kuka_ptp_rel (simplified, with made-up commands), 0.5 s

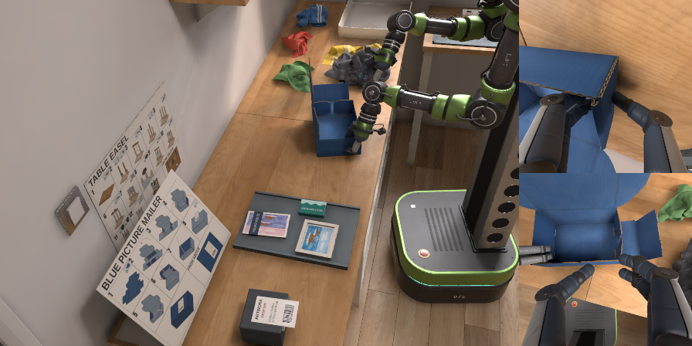R joints -7 -26 130 37 -74 78, 412 -128 185, 56 -2 -83, 7 -99 7, 34, tips 0 -25 146, 12 27 147, -12 26 147. L joints -28 -3 92 -31 -85 -54, 477 61 41, 34 -26 -90, 7 97 -25, 12, tips 0 15 142, 12 -15 144, -12 -12 145. Torso joints 719. Base. Camera 618 1395 1221, 10 -71 -70, -99 -5 -10

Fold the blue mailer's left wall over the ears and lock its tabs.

R: PTP_REL {A1 -3.99, A2 -2.90, A3 -2.40, A4 -8.02, A5 1.93, A6 -50.01}
R: GRIP(17.8)
R: SET_thumb({thumb_x 0.0, thumb_y 0.4, thumb_z -0.2})
R: SET_index({index_x 0.0, index_y -2.9, index_z -0.1})
R: SET_middle({middle_x 0.0, middle_y -2.6, middle_z -0.1})
L: GRIP(0.4)
